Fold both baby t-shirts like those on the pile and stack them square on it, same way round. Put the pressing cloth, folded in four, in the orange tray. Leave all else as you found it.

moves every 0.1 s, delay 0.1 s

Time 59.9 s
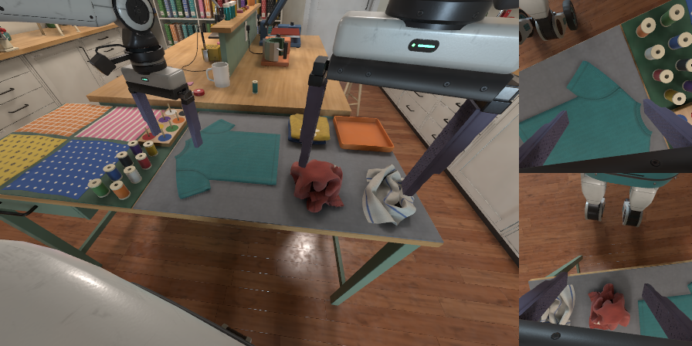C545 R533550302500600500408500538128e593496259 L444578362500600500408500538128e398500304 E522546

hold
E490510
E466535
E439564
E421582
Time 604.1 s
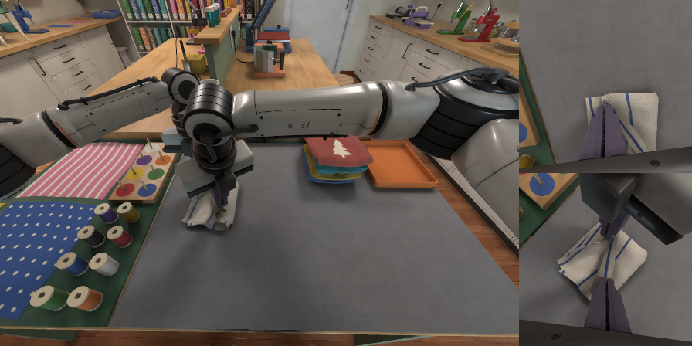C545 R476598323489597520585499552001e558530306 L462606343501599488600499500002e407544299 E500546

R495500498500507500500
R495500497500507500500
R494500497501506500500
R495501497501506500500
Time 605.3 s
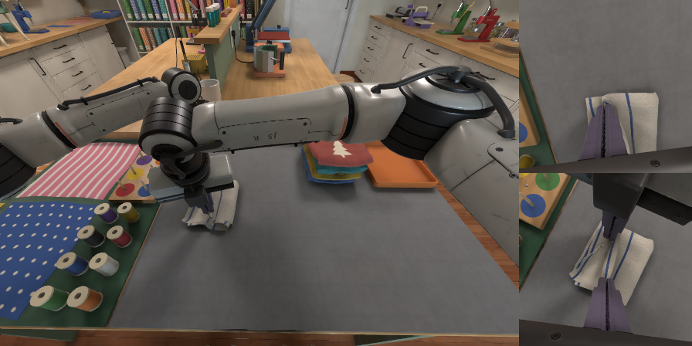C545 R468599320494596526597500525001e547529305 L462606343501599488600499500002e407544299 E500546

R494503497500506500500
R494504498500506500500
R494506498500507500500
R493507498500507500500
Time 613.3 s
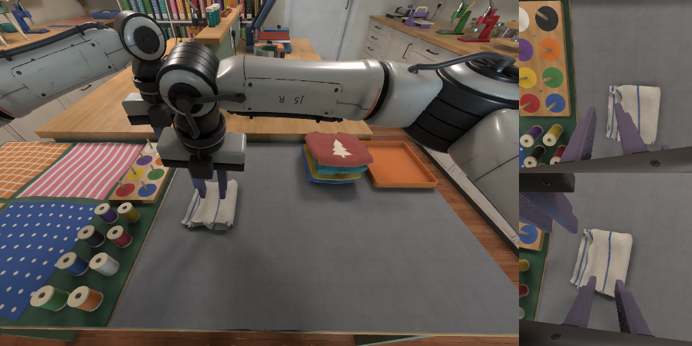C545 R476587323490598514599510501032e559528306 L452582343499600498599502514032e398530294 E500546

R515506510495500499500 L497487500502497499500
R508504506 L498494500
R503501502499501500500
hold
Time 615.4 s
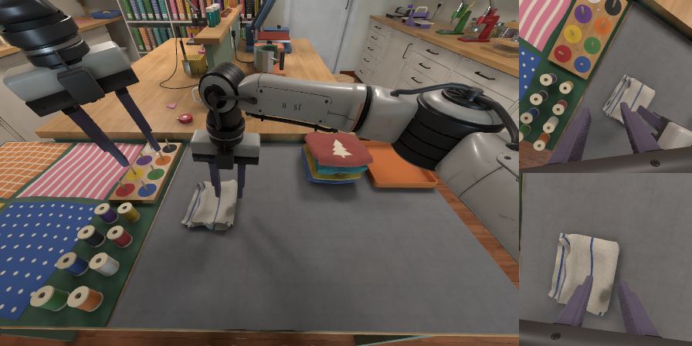C545 R480600331492600500600508500043e557535307 L441561326510599509577487563051e380526277 E500546

R500508501 L492487486501489498500e489493484
R500508501 L492487486501489498505e490494485
R500509501 L492487486501488497500
R499509500 L492487486501488497503
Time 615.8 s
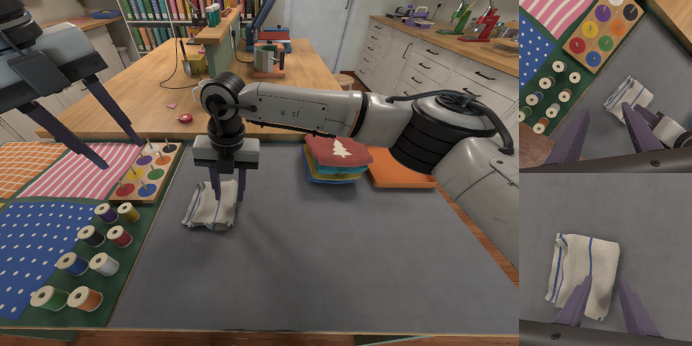C545 R480603331492600500600508500046e557537307 L437556319512598513563482575056e375524271 E500546

R500508500 L492488487501489497500
R500507500 L493489488501490498500
R500506500 L494491491501492498500
R500504500 L495493493500495499500
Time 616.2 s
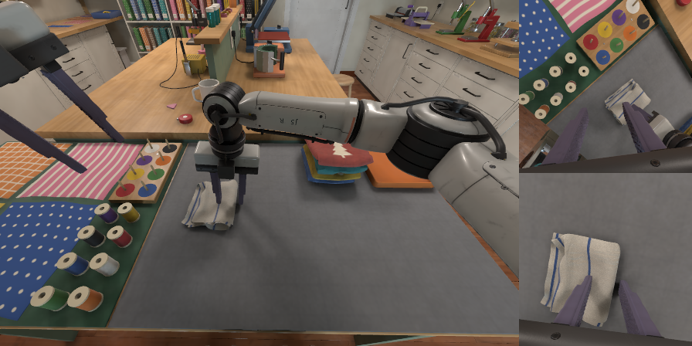C545 R480606331492600500600508500046e557539307 L434551314514598518550478584059e372524265 E500546

R500502500 L498497496499497499500
R500501500 L500499499500499500500
hold
hold
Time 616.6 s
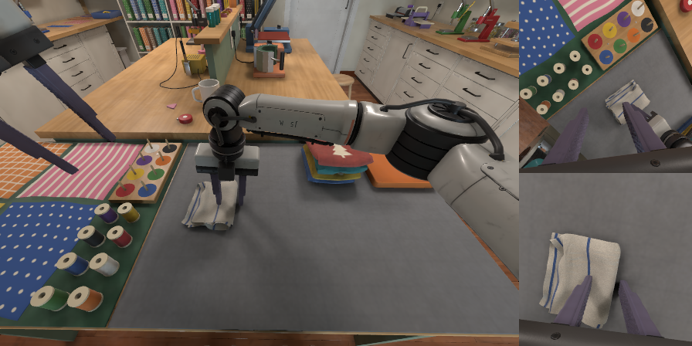C545 R480607331492600500600508500046e557539307 L433550313513597518548478585059e372524264 E500546

hold
R500502500
R500503500
R500504500
R500504500
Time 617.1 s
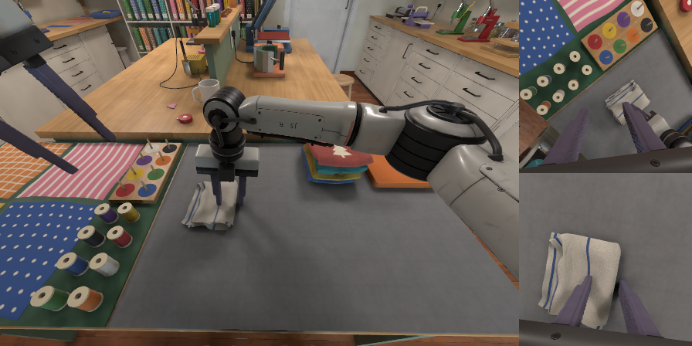C545 R480608331492600500600508500046e557540307 L433550313513598518548478585059e372524264 E500546

R500504500
R499503500
R499504500
hold
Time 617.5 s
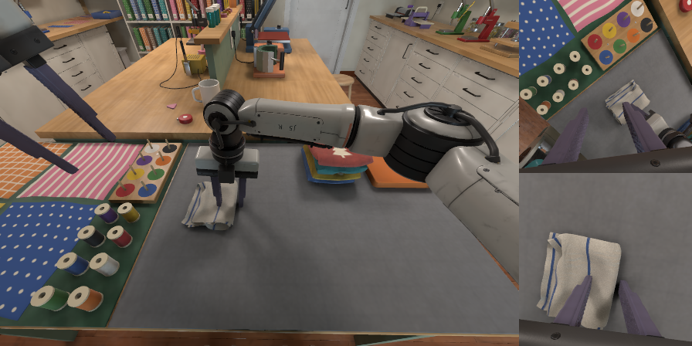C545 R480609331492600500600508500046e556540307 L433550313513597518548478585059e372524265 E500546

hold
hold
R500503500
R500503500500500501495
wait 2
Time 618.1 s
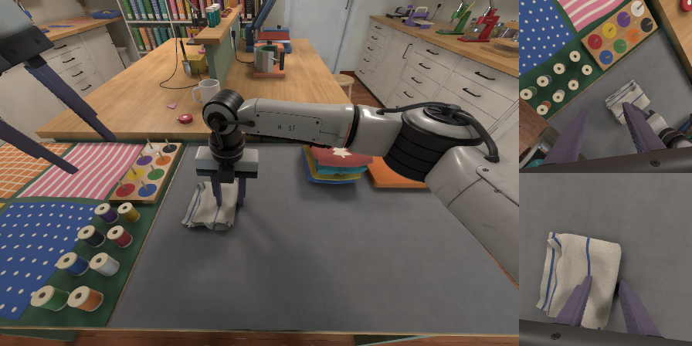C545 R480609331492600500600508500046e556540307 L433550313513598518548478585059e372524265 E500546

hold
R497503500500500501495
R496504500
R495503500500500502495
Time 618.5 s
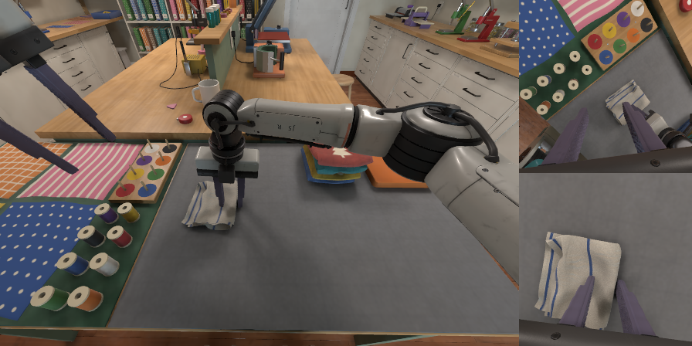C545 R480609331494600500600506500038e556540307 L433550313513598518548478585059e372524265 E500546

R494503500
R493503500500500502492
R492503500500500502490
R493503500500500502495
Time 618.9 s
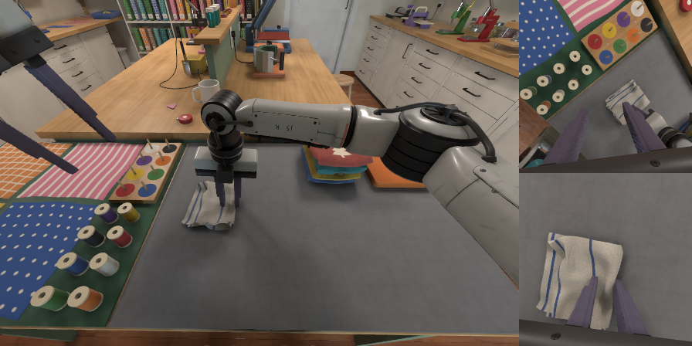C545 R479609331493600500600507500025e555540307 L433550313513598518548478585059e372524265 E500546

R494503500
R494503499500499501494
R493503499
R495503500500500501495
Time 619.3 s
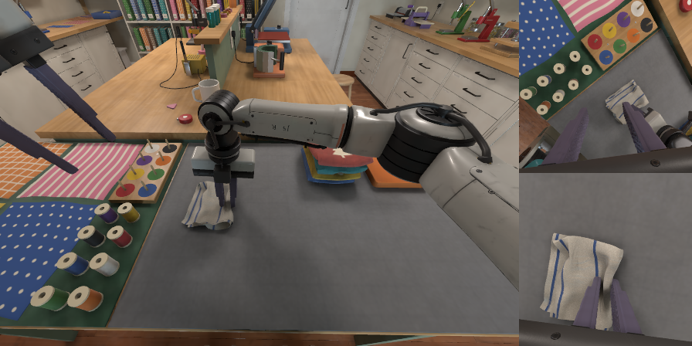C545 R477609331493600500600507501017e554540306 L433550313513598518548478585059e372524265 E500546

R496503500
R497503500500500500493
R496504500500500500493
R497504499500500500495
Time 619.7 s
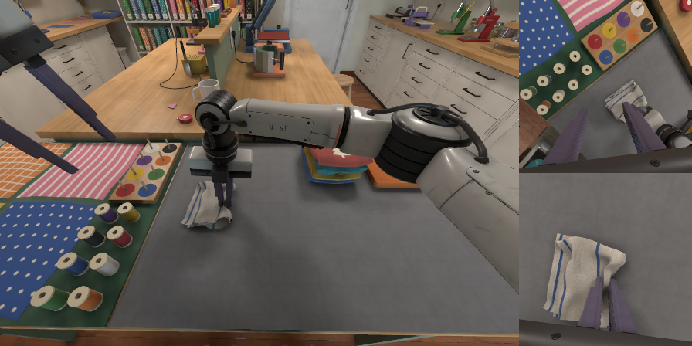C545 R476609331492600500600508500010e552540306 L433550313513597518548478585059e372524265 E500546

R496504499500500500495
R495504500500500500495
hold
R498503500
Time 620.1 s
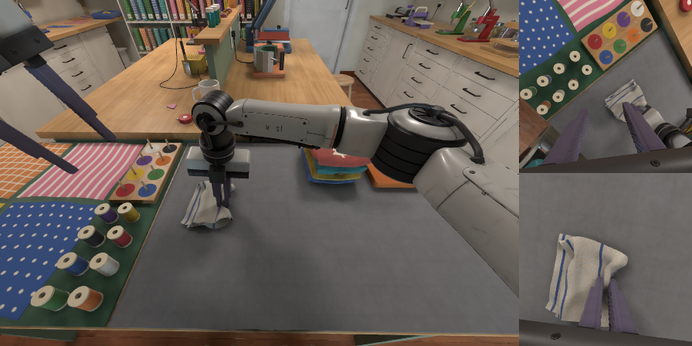C545 R475609331492600501600508500010e551540306 L433550313513597518548478585059e372524265 E500546

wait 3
R499504500
hold
hold
R498497500500500501500
R497493500499500503500
R497489500499500504500
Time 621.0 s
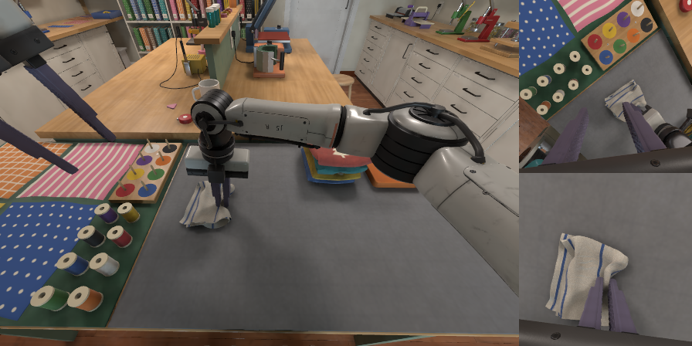C545 R474608331490600500600510500009e552540306 L433550313513598518548478585059e372524264 E500546

R498485500499499504500
R498483500500499504500
R499484500500499504500
R500484500500499504500
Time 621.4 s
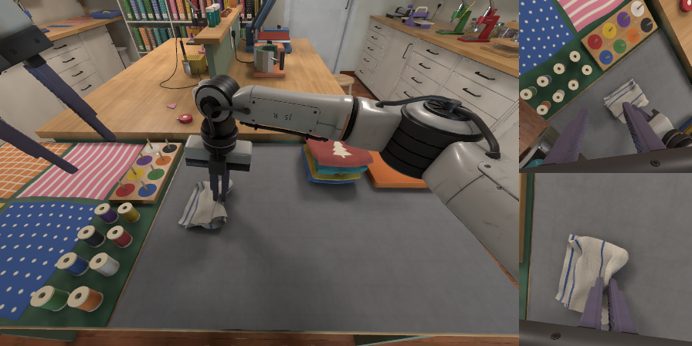C545 R474601331484599500599516501009e555538307 L433550313514597518548478585059e372524264 E500546

R501484500500498504500
R502486500500498503500
R501489500500499503500
R501494500
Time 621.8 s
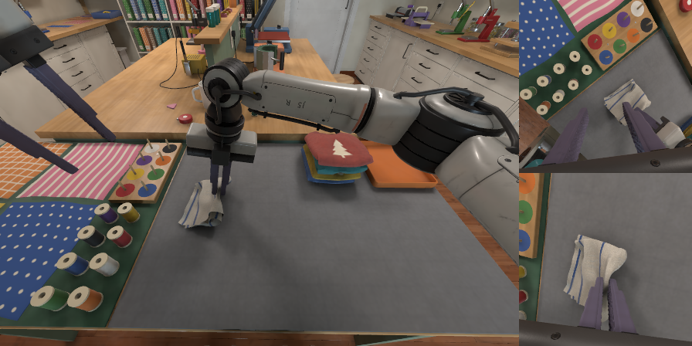C545 R474595331479598499598521503009e559536307 L433550313514597518548478585059e372524264 E500546

hold
R500500500
hold
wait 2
R498505500500500499500
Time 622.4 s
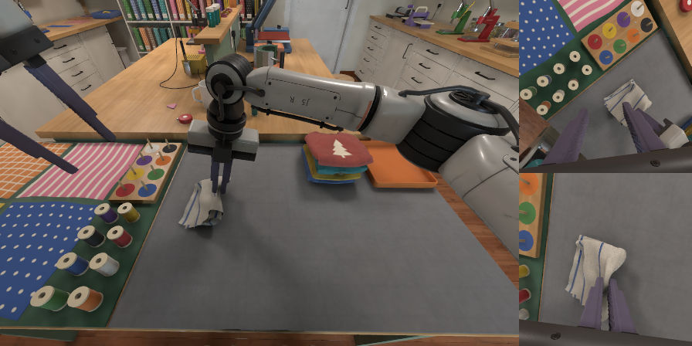C545 R474594331479598499598521503009e559536307 L433550313513598518548478585059e372524264 E500546

R497511500500501498500
R497515500500502497500
R498515500500502498500
R498515500500502499500
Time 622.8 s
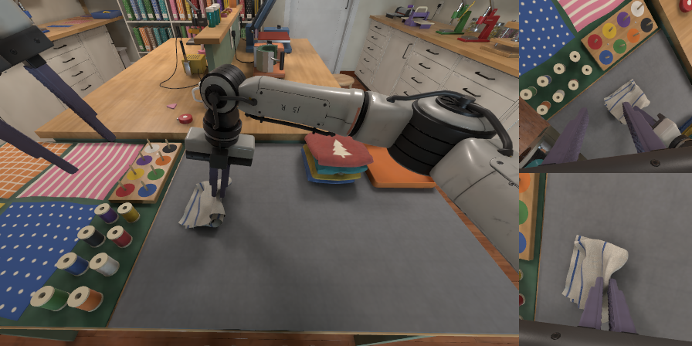C545 R473600331482598500598518501009e556538307 L433550313513598518548478585059e372524264 E500546

R500515501
R501515500
R501513500
R500507500
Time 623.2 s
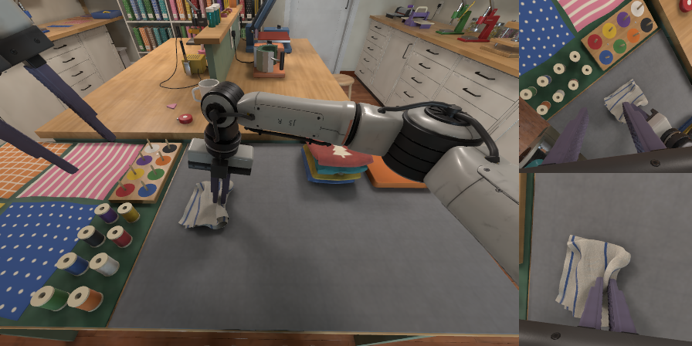C545 R473606331482598500598518500009e556541306 L433550313513598518548478585059e372524264 E500546

hold
hold
R502500500500500499500
R504500500500500499511
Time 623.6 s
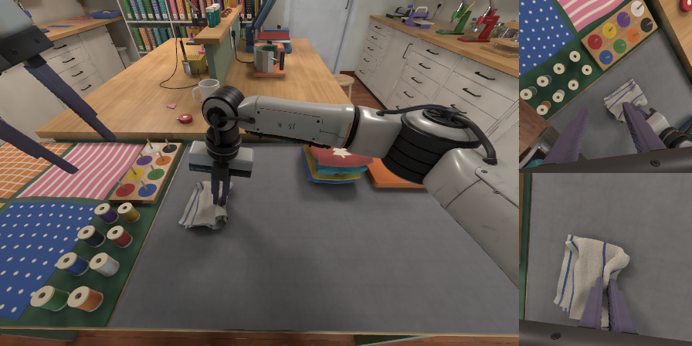C545 R473607331483598500598517500009e556541306 L433550313513598518548478585059e372524264 E500546

R504499500
R505499501500500500522
R505499500
R504499500500500500522
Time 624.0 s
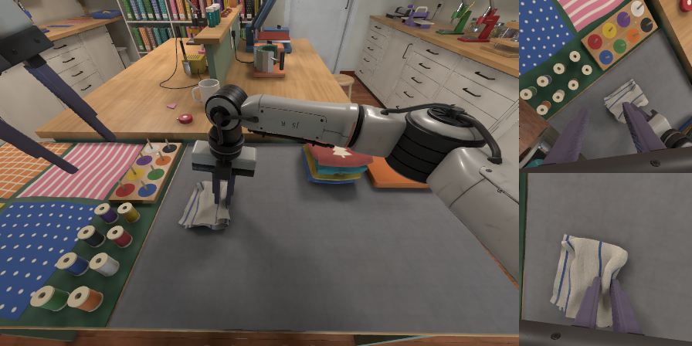C545 R475606331483599500599517500031e558541307 L433550313513598518548478585059e372524264 E500546

R504498500
R504499500
hold
R500500500
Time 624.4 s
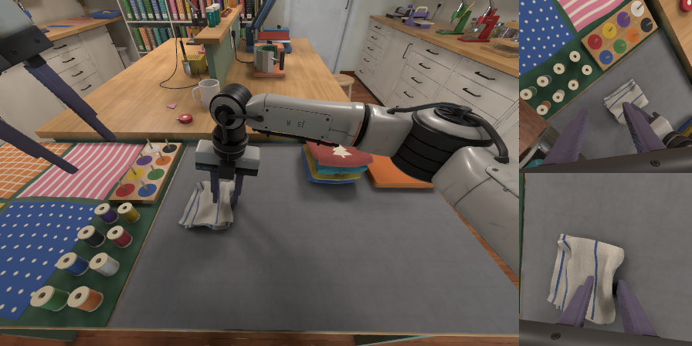C545 R477606331483599500599517500040e560541307 L433550313513598518548478585059e372524264 E500546

hold
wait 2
R501494500500500499500
R502488499
R503484499501500498500
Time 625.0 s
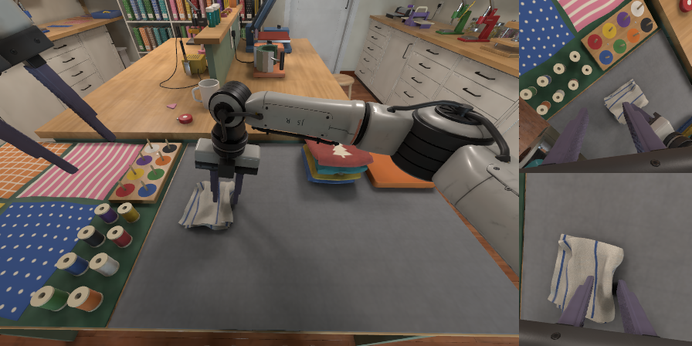C545 R477603331484599500599516500040e559539307 L433550313513598518548478585059e372524264 E500546

R504483500
R502485501500496498500
R501489501500493498500
R500491501501490499500
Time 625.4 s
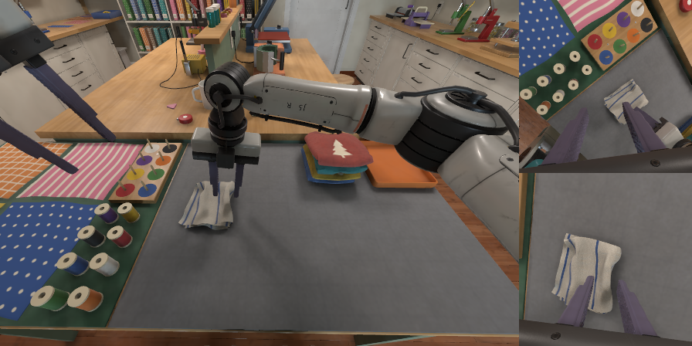C545 R478597331487599500599513506040e558535307 L433550313513598518548478585059e372524264 E500546

R500490502502488499500
R499490503501488499500
R499491503501488499500
R499493503501487499500
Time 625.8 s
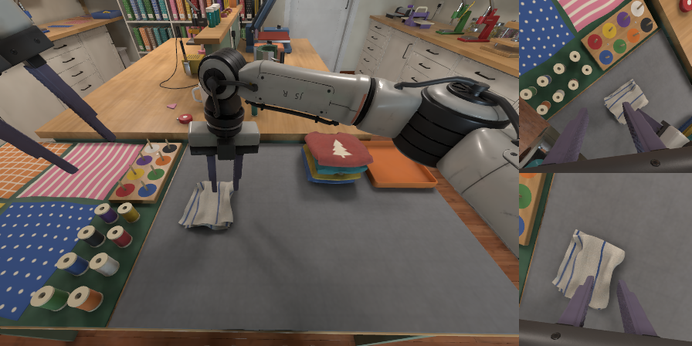C545 R478593332488599500596511524040e556533306 L433550313513598518548478585059e372524264 E500546

R499493503501487499500
R499493504501488499500
R499494504502488499500
R499495504502488499500
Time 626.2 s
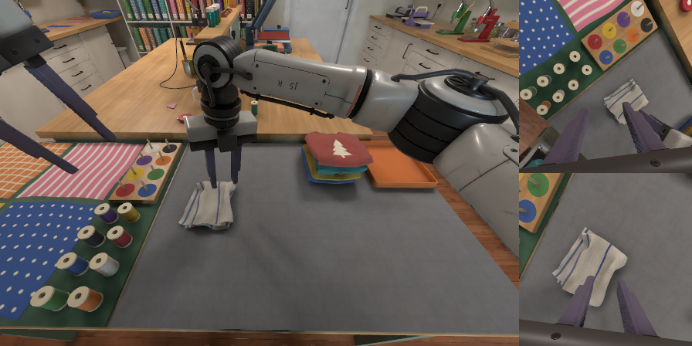C545 R478590334490599499590509542040e554531306 L433550313513598518548478585059e372524264 E500546

R498496505501488499500
R498496505501488499500
R498496504502488499500
R498497505502488500500
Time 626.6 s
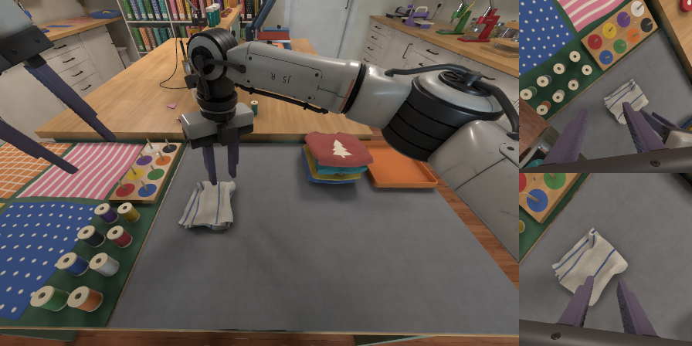C545 R477588336492600500581507558040e551530306 L433550313513598518548478585059e372524264 E500546

R498498505501488499500
R498498505501488499500
R498499504501488499500
R499500504501488499500
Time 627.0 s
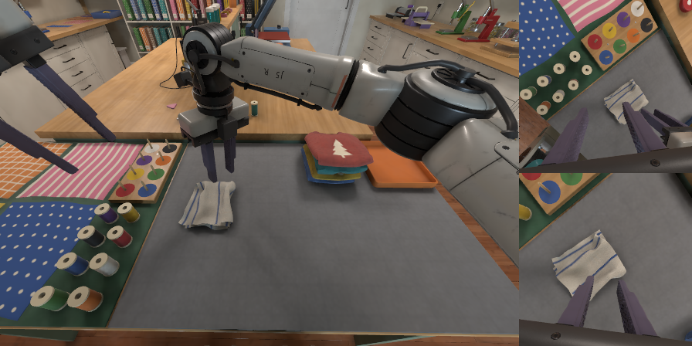C545 R476587338493600500569505573040e548529305 L433550313513598518548478585059e372524264 E500546

R498500504501488500500
R497500504502487500500
R498500505501487500503
R498500505501488500500
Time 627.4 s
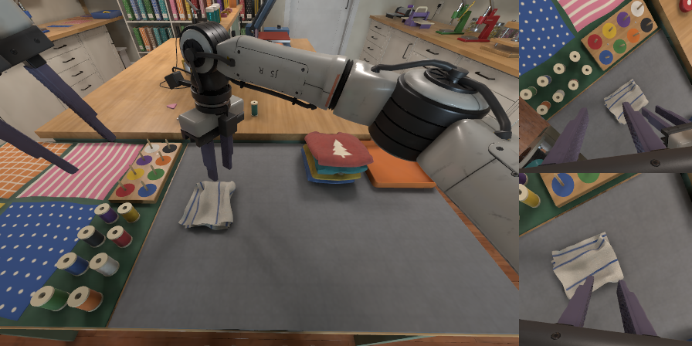C545 R475587340493600500553503585040e546529305 L433550313513598518548478585059e372524265 E500546

R497500504501488500500
R497501504501488500500
R497501504501488500500
R497502505501488500500
